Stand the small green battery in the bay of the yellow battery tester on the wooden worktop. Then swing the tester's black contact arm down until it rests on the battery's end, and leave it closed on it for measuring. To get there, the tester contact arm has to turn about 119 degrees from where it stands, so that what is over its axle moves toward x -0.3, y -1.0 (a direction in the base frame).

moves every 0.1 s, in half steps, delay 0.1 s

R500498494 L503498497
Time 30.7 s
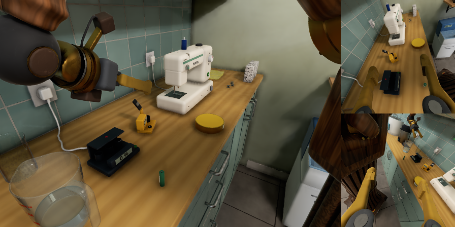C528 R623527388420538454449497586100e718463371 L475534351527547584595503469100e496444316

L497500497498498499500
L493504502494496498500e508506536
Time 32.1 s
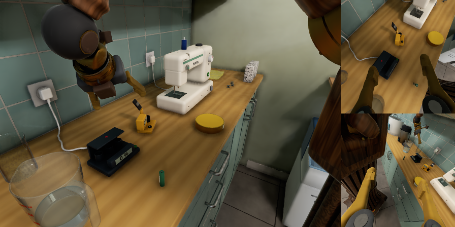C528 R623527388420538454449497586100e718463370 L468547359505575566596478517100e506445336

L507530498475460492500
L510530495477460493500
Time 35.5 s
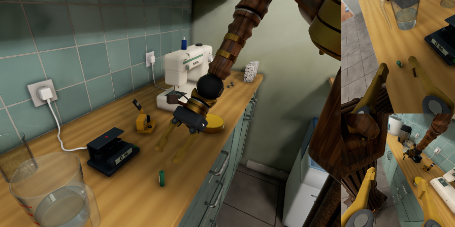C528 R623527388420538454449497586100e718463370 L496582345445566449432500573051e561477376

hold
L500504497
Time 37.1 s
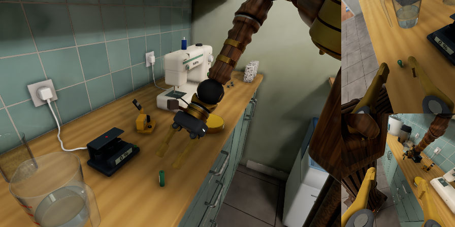C528 R623527388420538454449497586100e718463370 L496585343445566449432500573042e561481377

L480542477
L482536479500500500496
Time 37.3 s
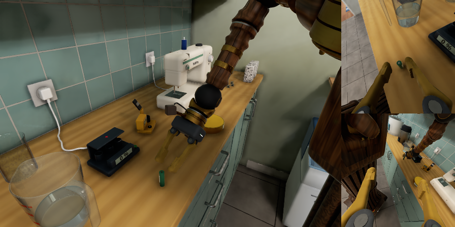C528 R623527388420538454449497586100e718463370 L495588342445566448432500573033e560484378

L486526482
L489516485502500501470
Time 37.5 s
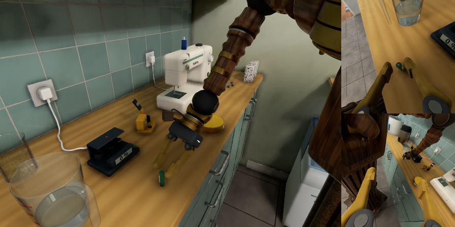C528 R623527388420538454449497586100e718463370 L493591340445566448431500573030e559489379

L494510489
hold
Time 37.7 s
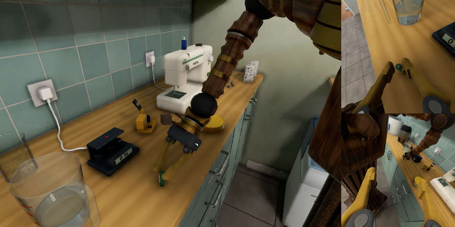C528 R623527388420538454449497586100e718463370 L492593339445566448431500573013e558491379

L500504494500502500500
hold
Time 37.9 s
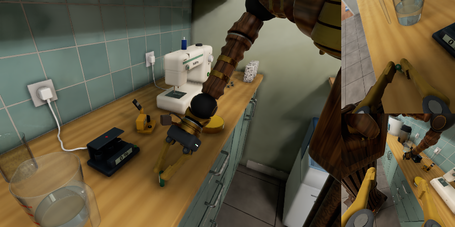C528 R623527388420538454449497586100e718463370 L492593339445566448431500573012e559492379

hold
L500490497
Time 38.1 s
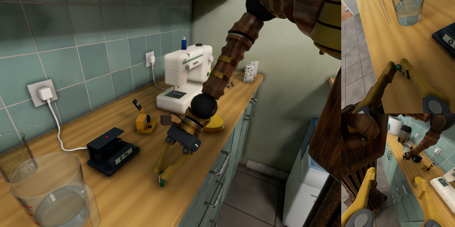C528 R623527388420538454449497586100e718463370 L492593339445565448432500573012e559492379

L502474501
L504444517499500502500
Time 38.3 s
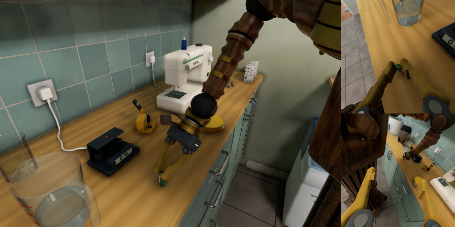C528 R623527388420538454449497586100e718463370 L492592339445566449432500573012e559492379

L505420537496500505500
L501410562493500508500
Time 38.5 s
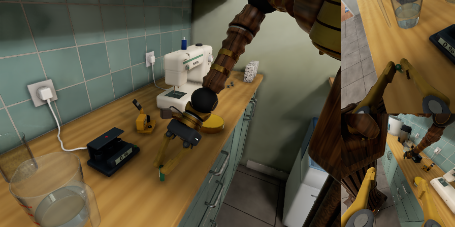C528 R623527388420538454449497586100e718463370 L492587341444565448432500573012e559487378

L498416581491500511500e469426484
L495434584489502509500e462450488
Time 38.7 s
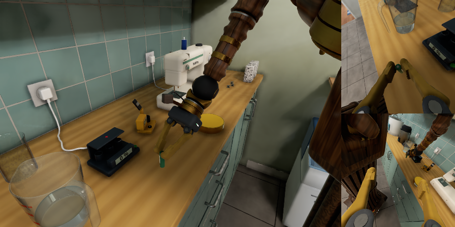C528 R623527388420538454449497586100e718463370 L492579347443563447432500573012e559479377

L492450581491506508500e470478495
L489462579491518508500e492500501
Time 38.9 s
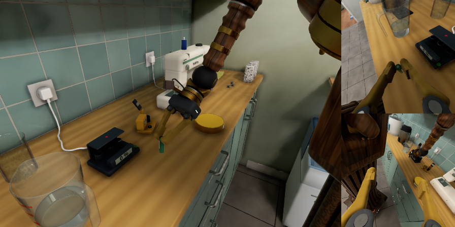C528 R623527388420538454449497586100e718463371 L492574355441559445432500574012e557473375

L489470579491528508500e507512504
L488474580492538506500e507512504
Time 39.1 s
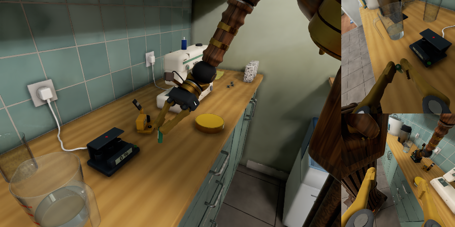C528 R623527388420538454449497586100e718463371 L491571362437557447436501577012e556471375

L487478582493544505500e505514504
L484484579493548502500e506516505
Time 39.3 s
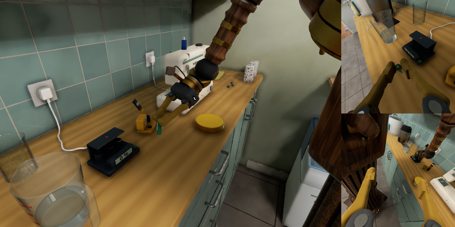C528 R623527388420538454449497586100e718463371 L490568369430554453445503584012e558470374

L484488576493548502500
L485490575494548500500
